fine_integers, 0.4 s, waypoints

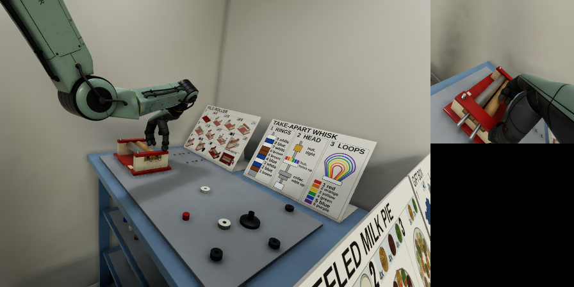R 555 236 116, -1 0 -100, -12 99 1, 66, tips 19 8 149, 31 93 150, 8 92 150, -13 48 79. Base. Camera 124 -540 370, 68 69 -25, 73 -68 13
55479,23616,11624,1931,-31230,-89,6566,1851,772,14862,3057,9257,14990,832,9239,14955,-1343,4817,7944,0,0,0

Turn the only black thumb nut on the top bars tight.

57444,26008,11483,1925,-31181,-99,5215,2218,2189,14907,3036,9275,14985,828,9283,14929,-1344,4818,7867,-20,0,15
